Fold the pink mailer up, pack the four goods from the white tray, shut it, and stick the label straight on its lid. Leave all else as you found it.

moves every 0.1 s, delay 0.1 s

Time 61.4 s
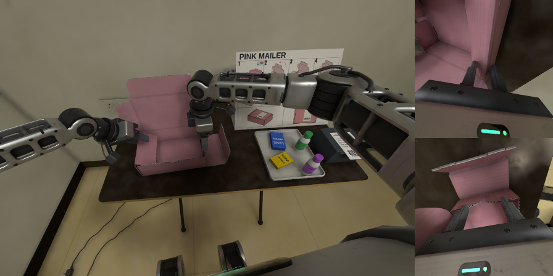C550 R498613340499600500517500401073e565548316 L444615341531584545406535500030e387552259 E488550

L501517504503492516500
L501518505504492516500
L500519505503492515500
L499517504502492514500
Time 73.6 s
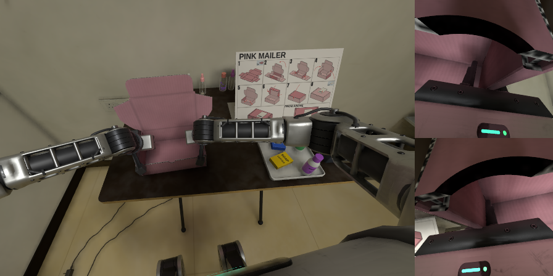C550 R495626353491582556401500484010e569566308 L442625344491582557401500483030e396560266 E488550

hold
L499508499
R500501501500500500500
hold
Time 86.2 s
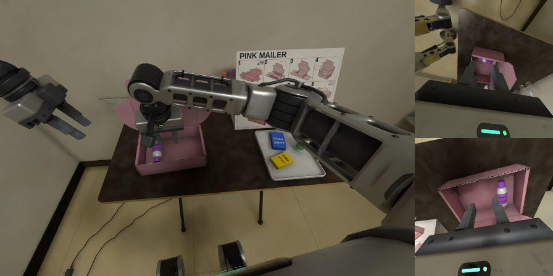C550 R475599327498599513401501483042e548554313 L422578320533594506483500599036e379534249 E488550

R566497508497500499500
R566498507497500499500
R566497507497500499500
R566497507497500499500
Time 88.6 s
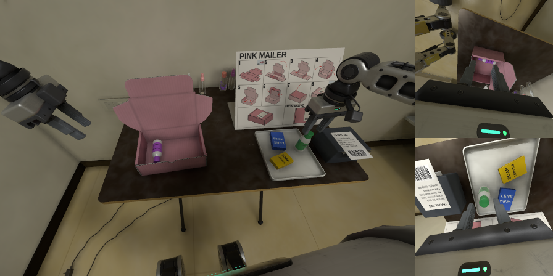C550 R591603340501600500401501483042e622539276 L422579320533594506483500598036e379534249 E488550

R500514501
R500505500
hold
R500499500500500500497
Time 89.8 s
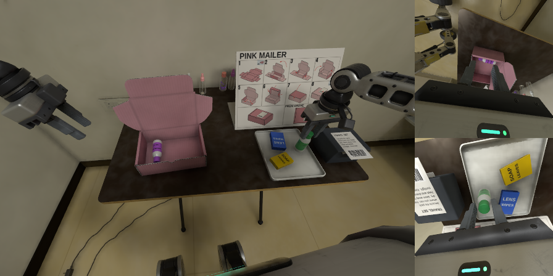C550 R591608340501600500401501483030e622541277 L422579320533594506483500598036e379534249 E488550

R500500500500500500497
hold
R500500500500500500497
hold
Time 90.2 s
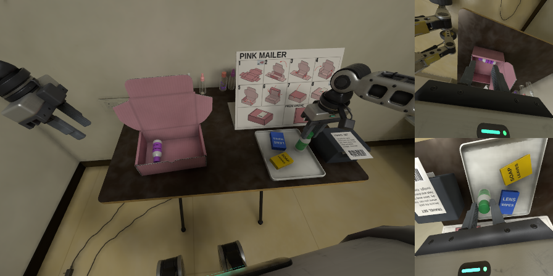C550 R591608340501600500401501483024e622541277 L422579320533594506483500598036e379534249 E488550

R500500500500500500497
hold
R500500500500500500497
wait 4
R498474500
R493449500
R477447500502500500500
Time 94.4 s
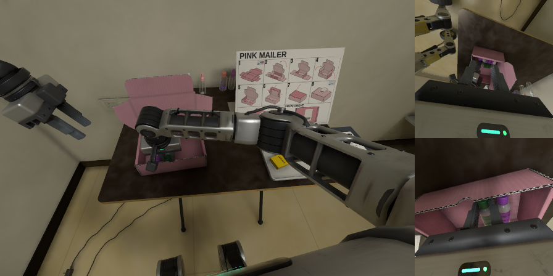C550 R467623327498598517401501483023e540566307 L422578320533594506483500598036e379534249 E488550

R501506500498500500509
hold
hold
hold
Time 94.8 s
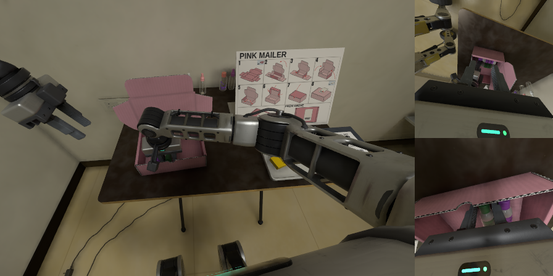C550 R468626327498599514401500483032e539567306 L422578320533594506483500598036e379534249 E488550

hold
hold
R500472500
R502445500e504476514
R515441503
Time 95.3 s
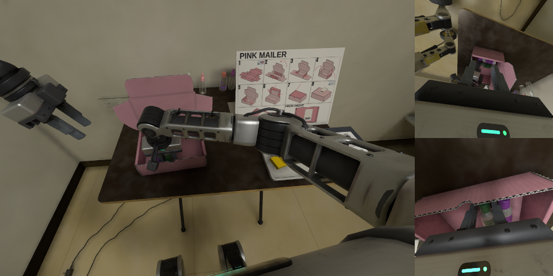C550 R468621327498599514401500483032e540565307 L422578320533594506483500598036e379534249 E488550

R532454507499501499536
R548475511498504499500
R559494513497506499500
R564504513497506500500
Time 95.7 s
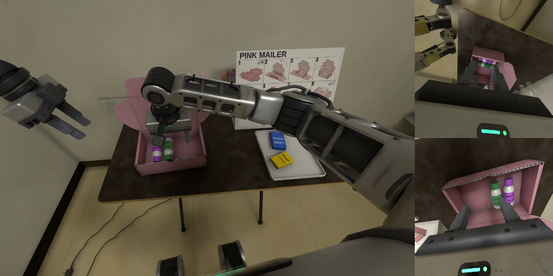C550 R480601330498599513401500486068e551557312 L422578320533594506483500599036e379534249 E488550

R565507513497506500500e558500492
R564507513497506499500e555496489
R564507514497506499500e552494486
R564507514497507500500
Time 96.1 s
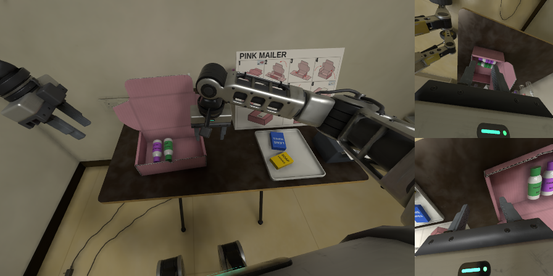C550 R508604335499600509400500495068e576558309 L422578320533594506483500598036e379534249 E488550

R564507513497507500500
R563506514497506499500
R563507514497506499500
R563507514497507500500
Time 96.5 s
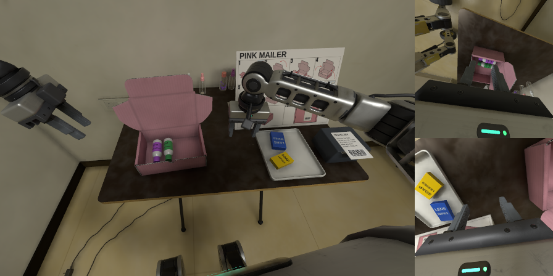C550 R535607341500600505400500504068e596555301 L422578320533594506483500598036e379534249 E488550

R562508513498506500500
R557510512498505500500
R549512510
R534510507499502499500
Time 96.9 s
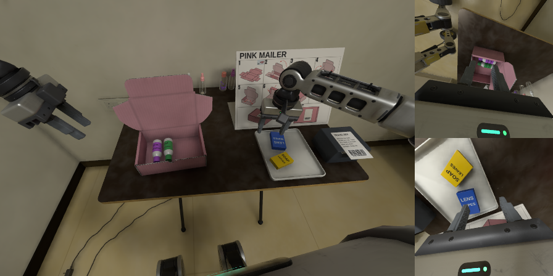C550 R562610347500600501401500513068e608552292 L422578320533594506483500598036e379534249 E488550

R519506504
R507502502
hold
R500500500
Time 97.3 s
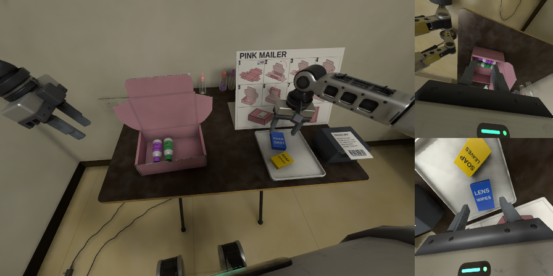C550 R572613349501600500401501515068e611551289 L422578320533594506483500598036e379534249 E488550

hold
R500501500
R500507500
R500514500500499500500
R500517500
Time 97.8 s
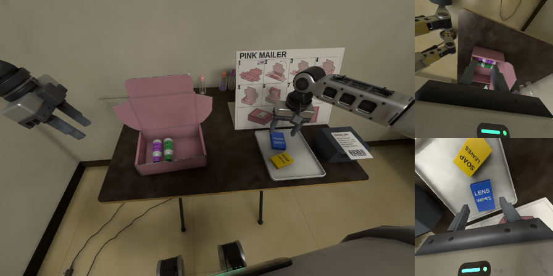C550 R572615349501600500401501515068e611551289 L422578320533594506483500598036e379534249 E488550

R500518500500499500500e498502501
R500521500500499500500
R500521500
R500514500
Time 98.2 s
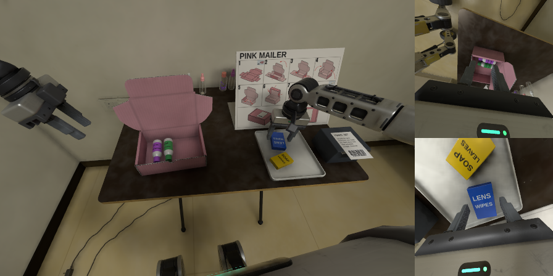C550 R572624349501600500401501513068e610553290 L422578320533594506483500598036e379534249 E488550

R500505500
hold
R500500500500500500478
hold
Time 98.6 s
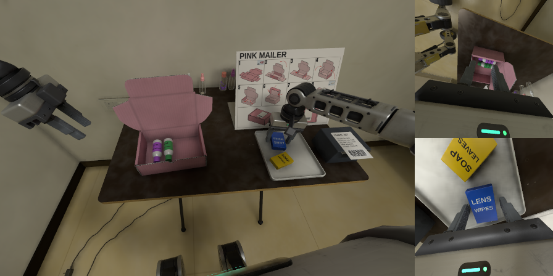C550 R572627349501600500401501513068e609555290 L422578320533594506483500599036e379534249 E488550

hold
hold
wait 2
R500472500
R497447500
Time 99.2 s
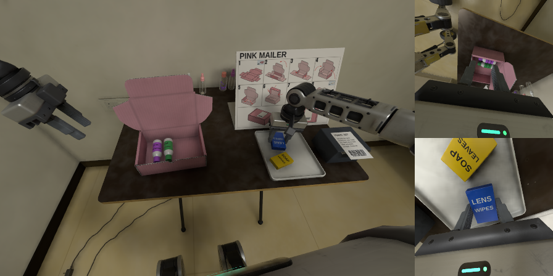C550 R572626349501600499401501513049e609555290 L422578320533594506483500598036e379534249 E488550

R485442498500497500500
R470453495500494500500
R453472494500493500500
R442489492500493500500
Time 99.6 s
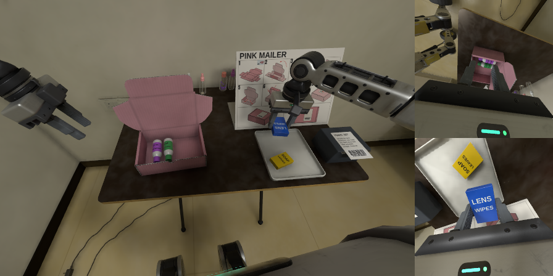C550 R563603348501600501400501507049e610549291 L422578320533594506483500598036e379534249 E488550

R437498491499493500500e468507526
R436499492500493500500
R437499492500493501500
R437499491500493501500
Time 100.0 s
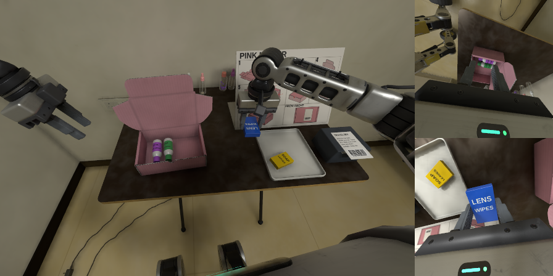C550 R536602344501600500400501497049e597552302 L422578320533594506483500598036e379534249 E488550

R437499491500493500500
R437499492500493500500
R437499492500494500500
R437501492500495501500
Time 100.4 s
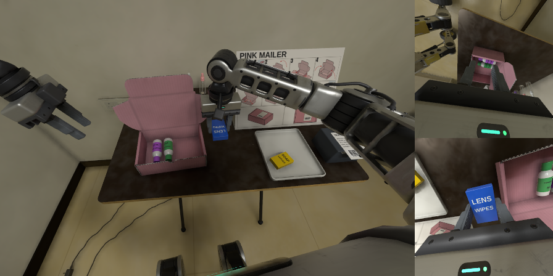C550 R508601341501600500401501486049e576555311 L422578320533594506483500598036e379534249 E488550

R441510492e449501505
R448522492
R467539496
R486552498
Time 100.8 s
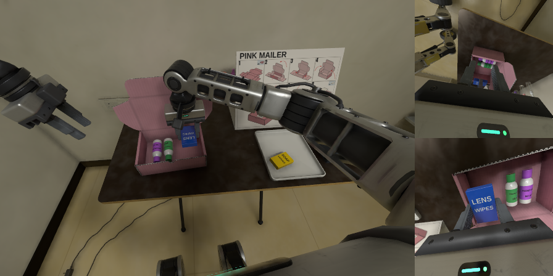C550 R484608337501600499401501483049e553557313 L422578320533594506483500598036e379534249 E488550

R497543500
R500526500501500500500
R501517500
R501514500
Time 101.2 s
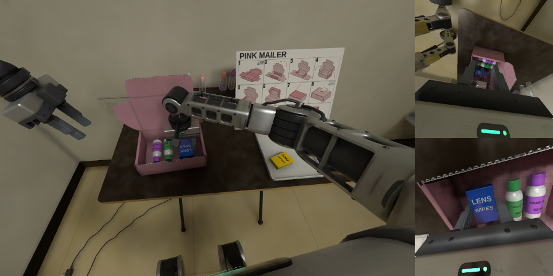C550 R482624337501600500401501483049e548564309 L422578320533594506483500599036e379534249 E488550

R501508501
R501503500500500500510
R501500500500500500509
hold
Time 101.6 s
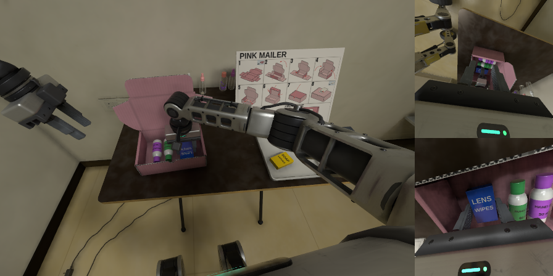C550 R482627337501600500401501483059e548565309 L422578320533594506483500599036e379534249 E488550

R500500500
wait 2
R500479500
R500457500e506481510
R503449500
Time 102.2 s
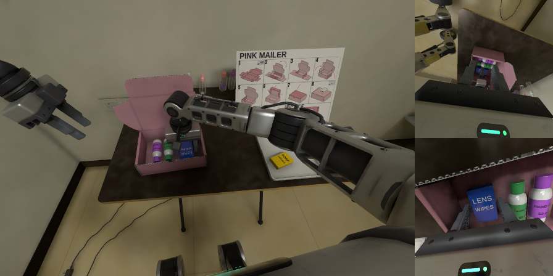C550 R482623337501600500401501483058e549564309 L422578320533594506483500598036e379534249 E488550

R509453499500498500500
R524465497500486500500
R538479495499474500505
R547493495499469500500
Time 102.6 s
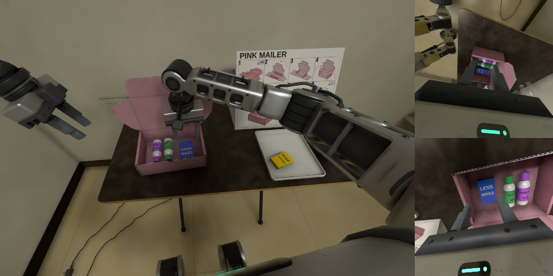C550 R488604336500600501403501475058e556556313 L422578320533594506483500598036e379534249 E488550

R549503494500468500500
R550508493500468499500
R550507494499468499500
R550507494499468499500e548491484
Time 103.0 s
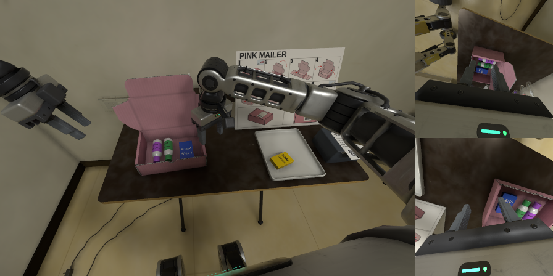C550 R508603334500600501426501433063e576555311 L422578320533594506483500599036e379534249 E488550

R550507494500468500500
R549506494500468500500
R549507494499468499500
R550507494500468499500
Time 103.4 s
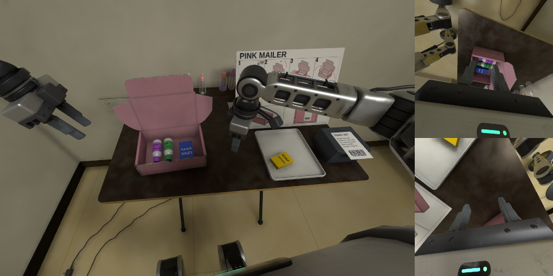C550 R530606331500600501465501406063e597551302 L422578320533594506483500599036e379534249 E488550

R550507494500468500500
R549507494500468500500
R548509494500470500500
R544510494500476500500
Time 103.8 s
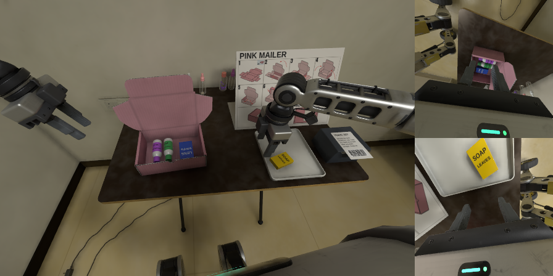C550 R552609329500600501513501401063e612546289 L422578320533594506483500598036e379534249 E488550

R538510495500484499500
R526508497500491499500
R515505498500495500500
R506502500
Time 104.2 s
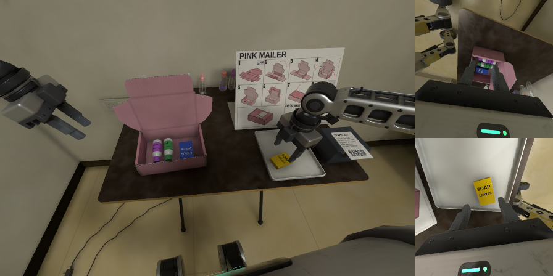C550 R568613326500600501538501408063e620542279 L422578320533594506483500598036e379534249 E488550

R502500500
hold
hold
R500507500
R501515500
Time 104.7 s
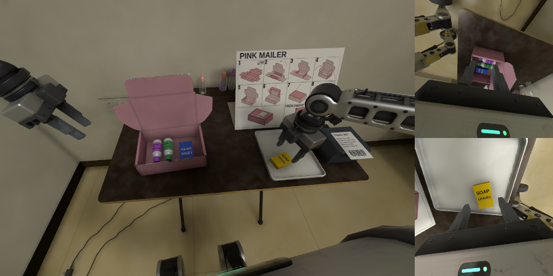C550 R570613326499600501540501408063e621541278 L422578320533594506483500598036e379534249 E488550

R501518499
R502518500
R501520500
R500521500
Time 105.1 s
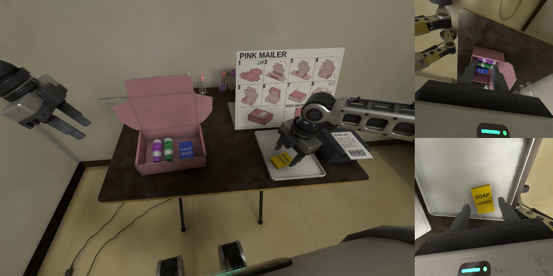C550 R570620326499600501540501408063e620544279 L422578320533594506483500598036e379534249 E488550

R500514500
R500505500
hold
R500500500500500500478
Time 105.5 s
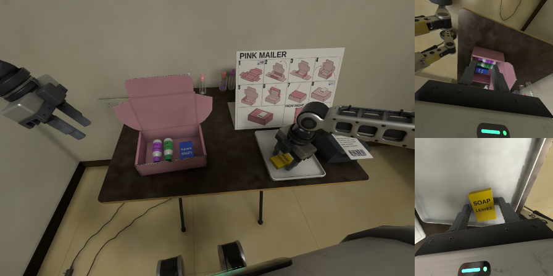C550 R570626326499600501540501408063e619546279 L422578320533594506483500598036e379534249 E488550

hold
hold
hold
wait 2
R500474500
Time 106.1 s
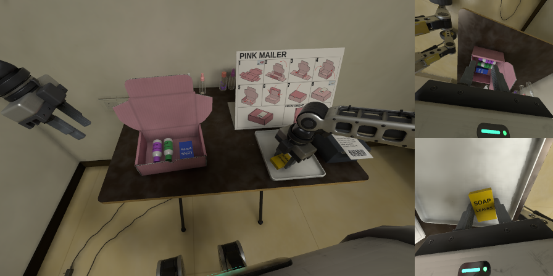C550 R570627326499600501540501408044e619546279 L422578320533594506483500598036e379534249 E488550

R498450500
R488444501500502500500
R475452503499504500500e493494514
R459470505499505500500e482504528
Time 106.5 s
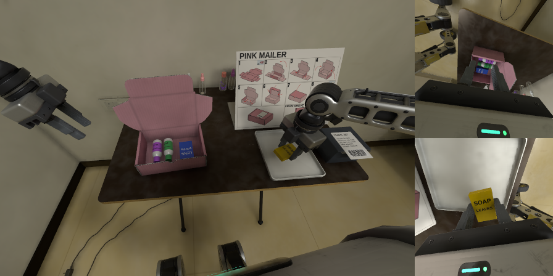C550 R568610326499600501539502408044e621541278 L422578320533594506483500599036e379534249 E488550

R446487506499505500500e472510538
R440497507500506500500
R440499507500506500500
R440500506500505500500
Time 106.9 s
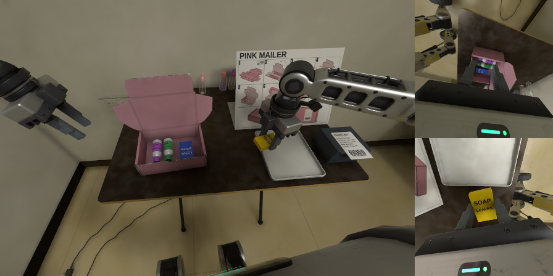C550 R547602329500600500531500405044e610545293 L422578320533594506483500598036e379534249 E488550

R440499507501505500500
R441499507501506500500
R441499506500506501500
R440499507500505501500
